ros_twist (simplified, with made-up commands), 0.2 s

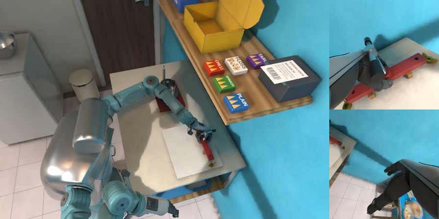R 471 -275 346, 0 0 -100, 100 0 0, 96, tips 15 -12 123, 21 106 124, 4 106 125. L 692 180 46, 11 -33 -94, -94 -34 0, 26, tips 16 -27 124, 24 -68 125, 7 -68 125. Base. Camera 503 -443 1144, -4 61 -80, 100 7 1

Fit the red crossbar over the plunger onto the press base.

right_twist: {linear: {x: 0.000, y: 0.000, z: 0.000}, angular: {x: 0.00, y: 0.00, z: 0.00}}
right_gripper: {position: 0.096}
right_thumb: {thumb_x: 0.000, thumb_y: 0.000, thumb_z: 0.000}
right_index: {index_x: 0.000, index_y: 0.000, index_z: 0.000}
right_middle: {middle_x: 0.000, middle_y: 0.000, middle_z: 0.000}
left_twist: {linear: {x: -0.024, y: 0.017, z: 0.108}, angular: {x: 0.00, y: 0.00, z: 0.00}}
left_gripper: {position: 0.011}
left_thumb: {thumb_x: 0.000, thumb_y: 0.000, thumb_z: 0.000}
left_index: {index_x: 0.000, index_y: 0.000, index_z: 0.000}
left_middle: {middle_x: 0.000, middle_y: 0.000, middle_z: 0.000}
cmd_vel: {linear: {x: 0.000, y: 0.000}, angular: {z: 0.00}}
